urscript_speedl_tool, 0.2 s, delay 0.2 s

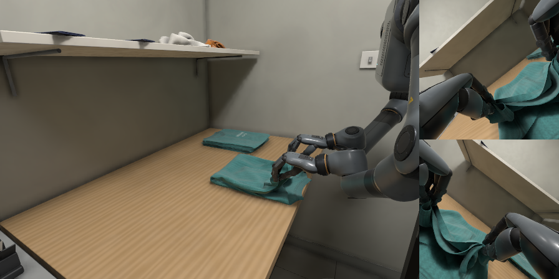R 318 360 861, -54 80 24, -73 -59 34, 0, tips 16 37 124, 24 52 126, 6 54 127, -13 48 121. L 224 365 711, -50 81 31, 69 58 -43, 0, tips 15 -41 124, 24 -54 126, 6 -53 126, -13 -48 121. Base. Camera 1251, -1 31 95, 100 3 0

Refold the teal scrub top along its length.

speedl(in_tool([0.000, -0.005, 0.001, -0.02, 0.00, -0.01]), a=5) # right
rq_move(254) # right
set_thumb([0.000, 0.000, 0.000]) # right
set_index([0.000, 0.000, 0.000]) # right
set_middle([0.000, 0.000, 0.000]) # right
set_ring([0.000, 0.000, 0.000]) # right
speedl(in_tool([0.004, 0.005, 0.005, 0.00, 0.00, 0.00]), a=5) # left
rq_move(255) # left
set_thumb([0.000, 0.000, 0.000]) # left
set_index([0.000, 0.000, 0.000]) # left
set_middle([0.000, 0.000, 0.000]) # left
set_ring([0.000, 0.000, 0.000]) # left
set_base([0.000, 0.000, 0.00])
